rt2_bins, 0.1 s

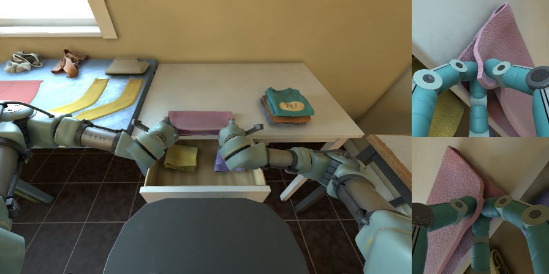R 542 -92 825, 84 -5 -54, -54 3 -84, 3, tips 0 -12 145, 7 4 144, -6 4 143. L 553 143 824, 84 -5 -55, 54 -2 84, 2, tips 0 12 146, 6 -4 145, -5 -5 144. Base. Head 0 49. Camera 104 1 1293, 66 0 -75, 0 -100 0

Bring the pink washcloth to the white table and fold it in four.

0 128 128 128 128 128 128 255 128 126 129 130 129 129 126 129 129 128 128 128 128 128 128 255 128 130 129 130 127 129 126 127 130 128 128 128 128 128
